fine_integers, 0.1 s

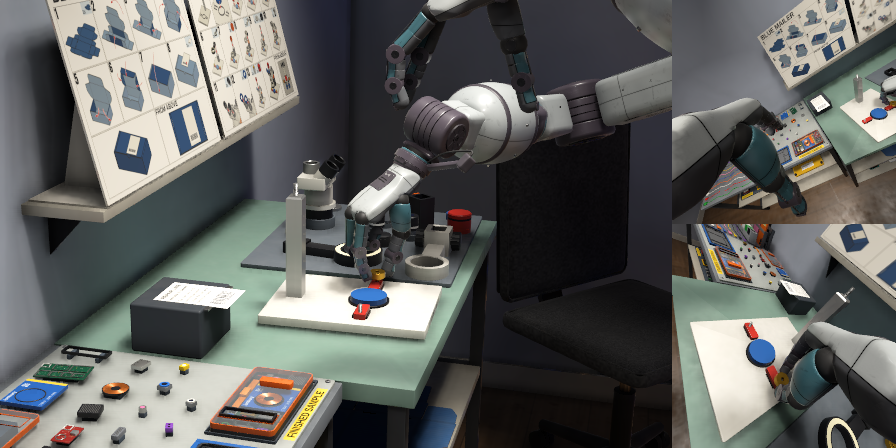R 744 5 50, 0 0 -100, 79 62 0, 9, tips 20 37 153, 24 78 156, 9 55 88. L 567 445 426, 0 0 -100, -100 0 0, 119, tips 22 14 152, 30 -130 154, 6 -130 154. Base. Camera 435 1716 662, 21 -93 -30, -98 -22 1
74443,540,5030,13776,28216,-40,879,1973,3733,15316,2423,7821,15552,891,5482,8797,56711,44458,42611,22198,-22226,42,11900,2155,1360,15192,2990,-12962,15359,581,-13014,15448,0,0,0

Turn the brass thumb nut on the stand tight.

74398,593,5083,13782,28216,-48,1414,2073,3233,15316,2323,8221,15552,890,5480,8807,56692,44459,42618,22198,-22227,44,11900,2155,1359,15193,2990,-12960,15360,581,-13012,15448,2,10,-2
